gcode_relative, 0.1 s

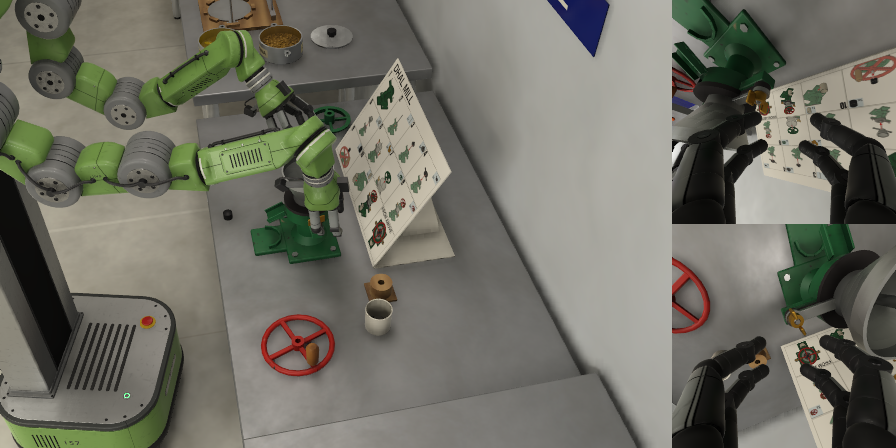R 702 -130 178, 14 21 -97, 1 98 21, 59, tips 19 -27 147, 18 48 147, -18 27 147, -18 -26 147. L 630 120 186, 64 -34 -69, 36 92 -11, 54, tips 18 37 147, 18 -33 147, -18 -27 147, -18 26 147. Base. Camera 761 -1245 1290, -3 70 -71, 100 5 1

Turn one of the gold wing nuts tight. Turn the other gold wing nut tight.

T1 G91 G1 X-1.9 Y0.7 Z-0.9 A-0.6 B2.7 C-2.9 S42.6
T1 M100 (thumb) 0.0 10.3 -3.0
T1 M100 (index) 0.0 -15.0 -1.0
T1 M100 (middle) 0.0 -12.5 -4.0
T1 M100 (ring) 0.0 12.6 -4.0
T2 G91 G1 X-1.5 Y-5.7 Z0.3 A-0.1 B-2.3 C-3.0 S36.5
T2 M100 (thumb) 0.0 -3.1 0.1
T2 M100 (index) 0.0 -3.4 0.1
